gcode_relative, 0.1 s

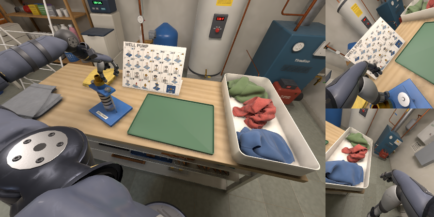R 517 -325 274, 0 0 -100, 100 0 0, 96, tips 15 -12 123, 21 106 124, 4 106 125, -13 107 122, -28 104 102. L 413 591 222, 0 0 -100, -100 -2 0, 52, tips 19 -14 125, 24 -81 125, 6 -82 125, -10 -40 66, -21 -40 59. Base. Head 36 47. Camera 115 46 587, 55 40 -73, 59 -81 0

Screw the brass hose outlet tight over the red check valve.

T2 G91 G1 X-4.7 Y-2.0 Z-0.3 A0.0 B0.0 C0.0 S60.4
T2 M100 (thumb) -1.3 1.6 0.0
